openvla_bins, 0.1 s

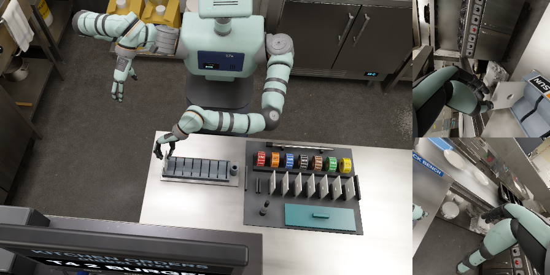R -261 -162 1115, 0 50 87, -45 77 -44, 81, tips 13 -10 103, 18 89 104, 3 90 105. L -155 71 1267, -9 87 49, 100 9 3, 12, tips 12 -27 105, 19 -52 106, 5 -52 105. Base. Camera 1249, 0 -50 -87

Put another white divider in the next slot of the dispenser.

128 128 128 128 128 128 255 128 128 128 128 128 128 128 128 128 138 128 124 127 129 128 51 128 128 128 128 128 128 128 128 128 128 128 128
